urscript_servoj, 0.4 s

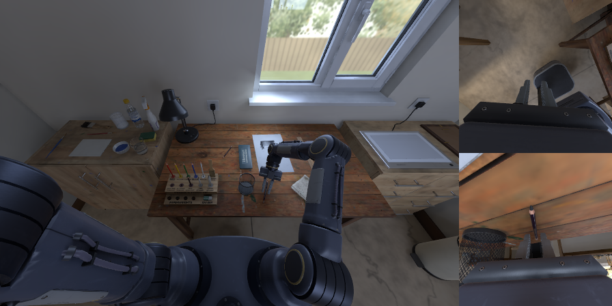R joints 15 70 9 70 -17 84 26, 421 -195 24, -68 21 -70, -31 -95 0, 21. L joints 99 -19 -1 119 4 61 -52, 25 473 284, 0 0 -100, 77 -64 0, 23. Torso joints 521. Base. Head 0 50. Camera 49 0 781, 64 0 -77, 0 -100 0
servoj([0.2624, 1.2133, 0.1641, 1.2299, -0.2928, 1.4582, 0.4511]) # right
rq_move(206) # right
servoj([1.7331, -0.3403, -0.0173, 2.0776, 0.0647, 1.0584, -0.8993]) # left
rq_move(203) # left
set_torso([0.521])
set_base([0.000, 0.000, 0.0000])
set_head([-0.0002, 0.8715])

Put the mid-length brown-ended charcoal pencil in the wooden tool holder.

servoj([0.2664, 1.2203, 0.1603, 1.2514, -0.2970, 1.4253, 0.4520]) # right
rq_move(208) # right
